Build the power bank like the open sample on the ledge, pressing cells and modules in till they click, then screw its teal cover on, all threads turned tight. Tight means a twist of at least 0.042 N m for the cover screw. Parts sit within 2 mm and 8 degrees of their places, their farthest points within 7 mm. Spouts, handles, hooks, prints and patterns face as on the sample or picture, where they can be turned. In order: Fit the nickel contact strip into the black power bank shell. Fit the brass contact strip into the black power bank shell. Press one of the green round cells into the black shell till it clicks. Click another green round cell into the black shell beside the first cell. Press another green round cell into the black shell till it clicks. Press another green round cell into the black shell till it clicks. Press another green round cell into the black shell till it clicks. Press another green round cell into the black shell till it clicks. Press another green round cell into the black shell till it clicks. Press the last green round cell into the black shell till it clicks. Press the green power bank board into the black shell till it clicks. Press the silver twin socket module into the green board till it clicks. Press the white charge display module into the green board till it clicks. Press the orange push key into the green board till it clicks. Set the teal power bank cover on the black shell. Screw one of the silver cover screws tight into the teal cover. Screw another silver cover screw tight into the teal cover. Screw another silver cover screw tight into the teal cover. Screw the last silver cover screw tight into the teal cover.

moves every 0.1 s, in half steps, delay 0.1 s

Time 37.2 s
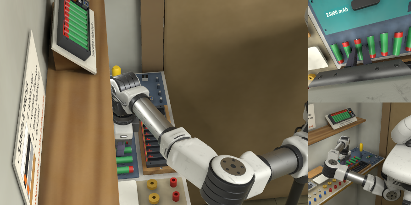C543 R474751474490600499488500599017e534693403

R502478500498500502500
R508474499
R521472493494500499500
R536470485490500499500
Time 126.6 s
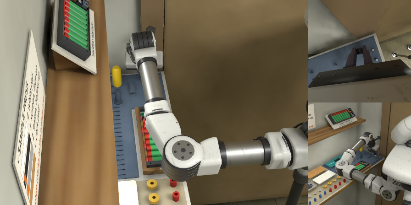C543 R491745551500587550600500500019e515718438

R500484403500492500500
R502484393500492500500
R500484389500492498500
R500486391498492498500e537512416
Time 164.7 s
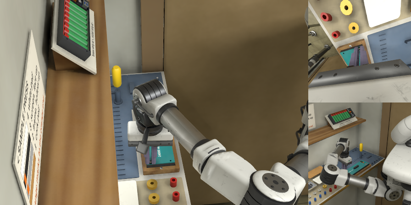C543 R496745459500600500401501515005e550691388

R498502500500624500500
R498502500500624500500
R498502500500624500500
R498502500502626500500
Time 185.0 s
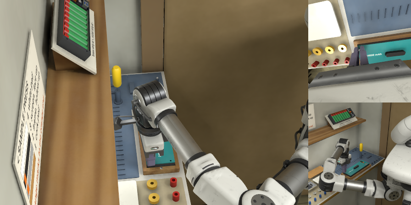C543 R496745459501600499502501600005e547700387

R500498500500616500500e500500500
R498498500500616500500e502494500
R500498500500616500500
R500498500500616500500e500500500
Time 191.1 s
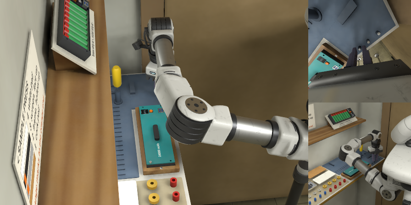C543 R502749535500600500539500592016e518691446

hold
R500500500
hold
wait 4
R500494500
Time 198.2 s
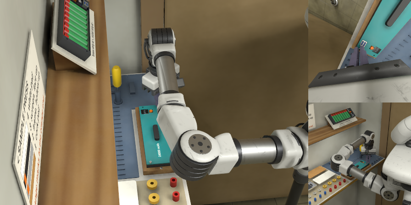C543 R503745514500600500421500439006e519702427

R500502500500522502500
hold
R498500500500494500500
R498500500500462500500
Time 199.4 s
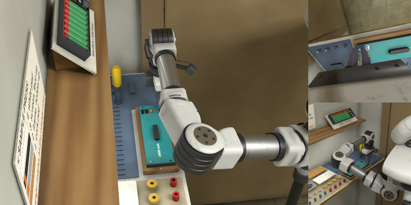C543 R503745514499600499536500407012e522691427

R500500500502374500500e506482499
R500500500502376500500e502494498
R500500500500376500500e502494500
R500500500500374500500e500502500
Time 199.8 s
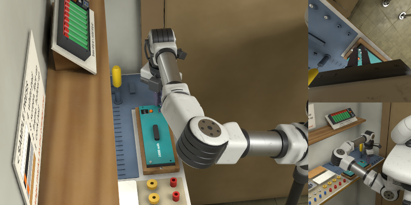C543 R503745514500600500595500470012e523688427

R500500500500374500500
R500500500500376500500e498506498
R500498500500376500500
R500502500502376500500e496510498
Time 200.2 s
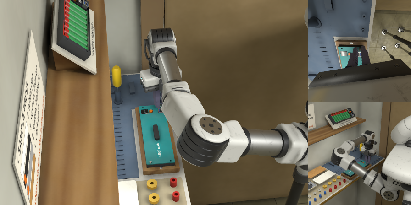C543 R503745514500600499583500556012e523688427

R500500500500374500500e498504498
R500500500500374500500e498504500
R500500500500376500500e500500500
R500500500500376500500
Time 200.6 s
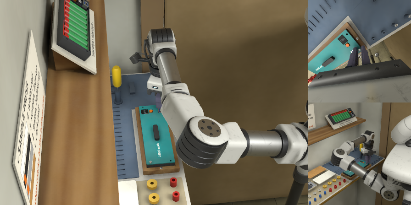C543 R503745514500600499508501600012e523689427

R500500500500376500500e500500500
R500498500500374500500e500502500
R500502500500378500488
R500500500500388500500
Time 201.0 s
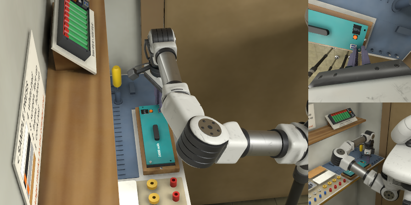C543 R503745514500600500427500568012e524687427

R500498500500404500500e500498500
R500500500500442500500
R500500500500478500500e494516499
R500500500
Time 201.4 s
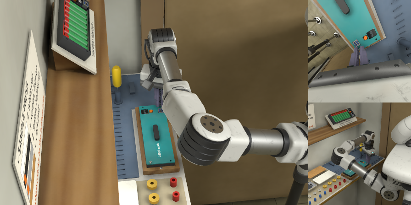C543 R503745514500600499402500520005e524687427

hold
hold
hold
R500500500500538500500
R500500500500576500500
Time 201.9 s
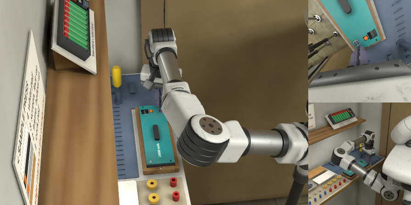C543 R503745514500600499402500521005e523688427

R500500500500604500500
R500500500500616500500
R498500500500624500500
R498500500500626500500e488540502
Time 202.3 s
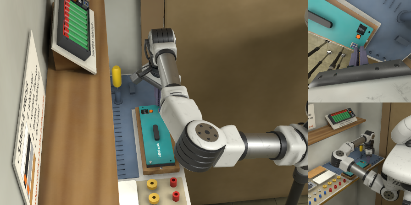C543 R503745514500600499444500583005e522694427

R498500500500624500500
R498500500500624500500
R498500500500624500500
R498500502500626500500e498508500
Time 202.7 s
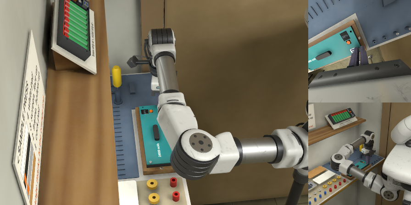C543 R503745514500600499530501595005e520701427

R498500502500626500500e500498500
R498500500500624502500
R498500500502624500500e500502500
R500500500500624500500e502492500
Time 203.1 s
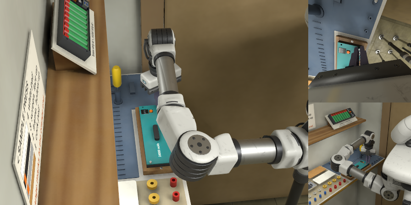C543 R503745514500600499593500536005e519701427

R500500500500624500500
R500500500500626500500
R500500502500626500500e502492498
R500500500500624500500
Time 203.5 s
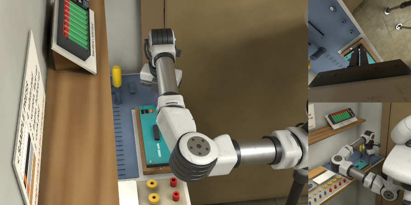C543 R503745514500600499586500449005e519701427

R500500500500624500500
R500500500500626500500e502492498
R500500500500626500500
R500500500500624500500
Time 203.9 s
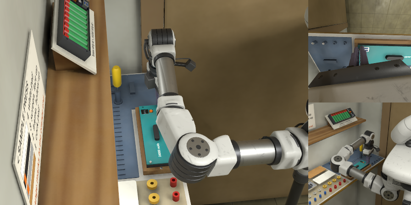C543 R503745514500600500514500401005e520701427

R500500500500624500500e498506504
R500500500500622500500e504484499
R500500500500612500500
R500500500500596500510
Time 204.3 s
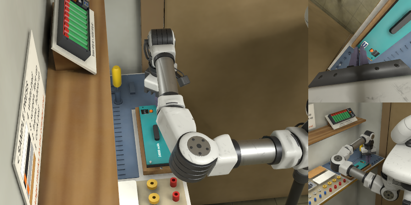C543 R503745514500600500433500426005e520701427

R500500500500558502507
R500500500500522502500
hold
R500500500500494500500
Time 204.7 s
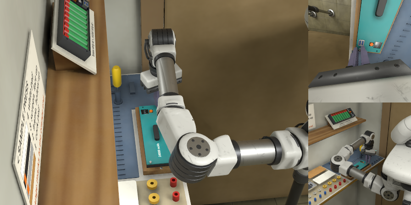C543 R503745514500600500411500454015e519702427

R500500500500462500500
R500500500500426500500
R498500500500398500500
R500500500500384498500
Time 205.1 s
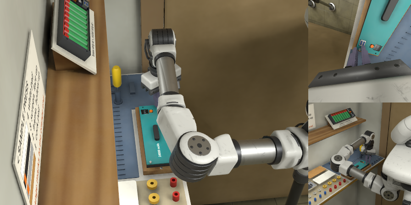C543 R503745514499600499433499426012e520699427

R500500500500376498500
R500500500500374500500
R500500500500376500500
R500500500502376500500
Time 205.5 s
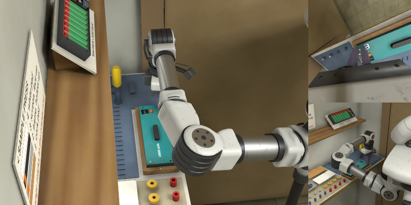C543 R503745514500600499515499401012e522693427

R500500500500376500500
R500500500500374500500e506480501
R500500500500374500500e502494500
R500500500500376500500e502496498
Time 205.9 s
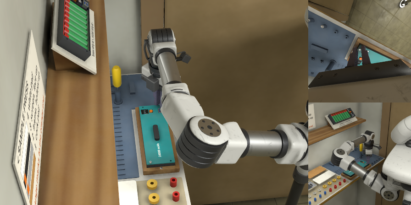C543 R503745514500600499587500450012e523689427

R500500500500376500500e498506500
R500498500500376500500
R500500500500374500500e498504498
R500500500500374502500e500500500
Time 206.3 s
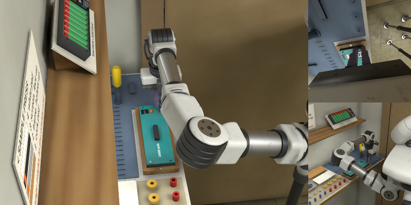C543 R503745514500600499593500536012e523688427

R500502500500376500500e498508498
R500500500500376500500e500502498
R500498500500374500500
R500500500500374500500e500498500
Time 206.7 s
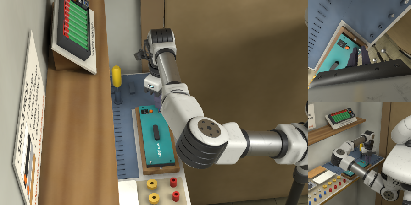C543 R503745514500600499530500595012e524688427

R500500500500376500500
R500502500500376500500e496512499
R500498500500376502500e500502500
R500500500500378500488
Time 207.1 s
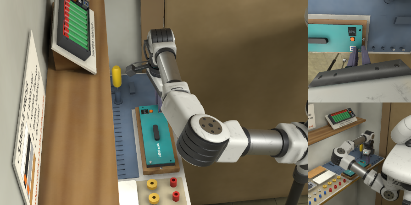C543 R503745514500600499444501583012e523689427

R500500500500388500500
R500500500500404500500
R500500500500442500500
R500500500500478500500
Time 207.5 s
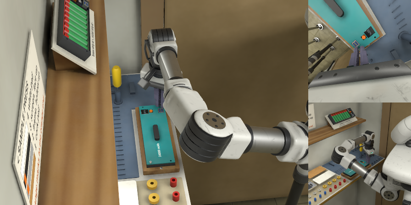C543 R503745514500600499403500523005e526682427

hold
hold
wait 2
R500500500500536500500
R500500500500576500500e489530494
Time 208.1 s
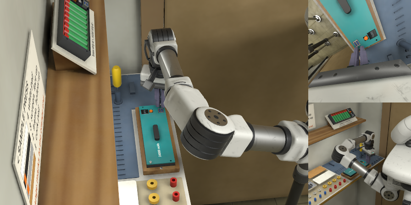C543 R503745514500600499402500522005e525683427

R500500500500604500500
R500500500500618500500
R500500500500624500500
R500500500500624500500
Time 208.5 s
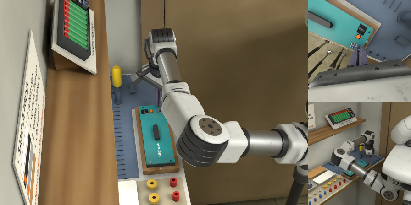C543 R503745514500600499445500583005e523691427

R500500500500624500500e488538500
R498500500500624500500
R498500500500624500500
R500500500500624500500
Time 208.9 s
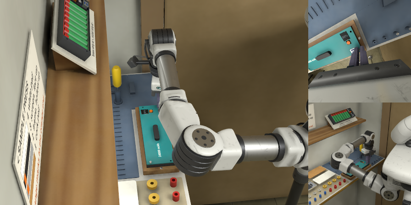C543 R503745514500600499530501595005e520698427

R500500500500626500500
R500500500500626500500e498510500
R500500500500624500500e500500500
R500500500500624500500
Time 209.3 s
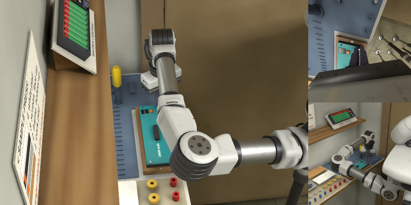C543 R503745514500600500593500536005e520700427

R500500500500626500500
R500500502500626500500e502492500
R500500500500624500500
R500500500500624500500
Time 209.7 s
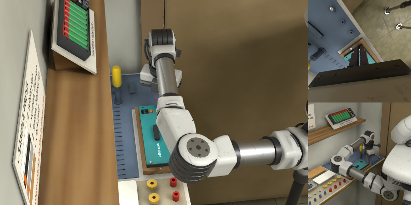C543 R503745514500600500586500449005e520701427

R500500500500626500500e500498500
R500500500500626500500e502488500
R500500500500624502500
R500500500500624500500e500500502
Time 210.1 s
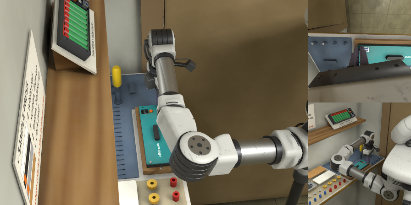C543 R503745514500600500514500401005e520701427

R500500500500624500500e502492500
R500500500500622500500
R500500500500614502500
R500500500500596502510
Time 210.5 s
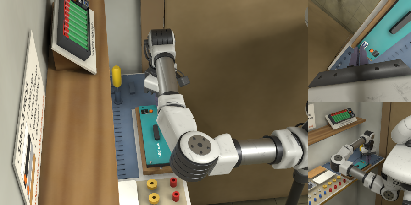C543 R503745514500600500433500426005e519702427

R500500500500558500507
hold
hold
R500500500500494500500
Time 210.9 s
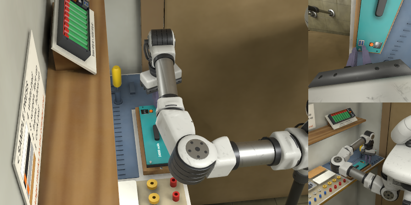C543 R503745514500600500411500454015e519704427

R500500500500462500500
R500500500500426500500
R500500500500398500500
R500500500500384500500
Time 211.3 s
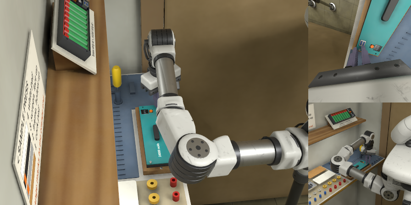C543 R503745514500600500433500426012e520701427

R500500500500376500500
R500500500500376500500
R500500500500376500500
R500500500500374500500
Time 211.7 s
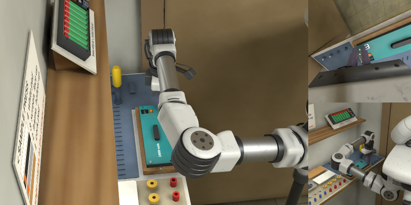C543 R503745514500600499514499401012e521695427

R500498500500374500500
R500500500502376500500
R500500500502376500500e508478499
R500500500500376500500e502494500
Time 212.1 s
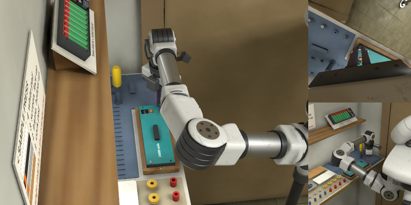C543 R503745514500600500586500450012e523689427

R500500500500374500500
R500500500502374500500e498506498
R500498500502376500500
R500500500500376500500e496512499
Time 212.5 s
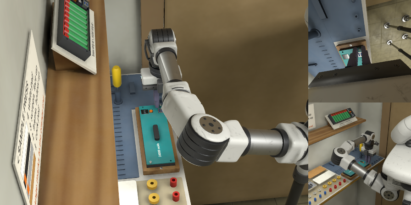C543 R503745514500600500593500536012e523688427

R500500500500376500500
R500502500500376500500e498506500
R498500498500374500500e498504500
R500500500500374500500
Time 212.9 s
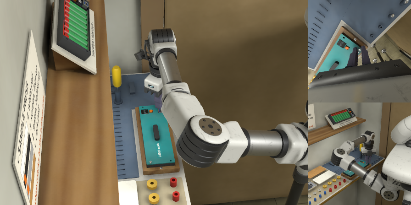C543 R503745514500600499530501595012e523689427

R500500500500374500500e500500500
R500498500500376500500
R500502500502376500500e498508500
R500498500500378500488e498504500
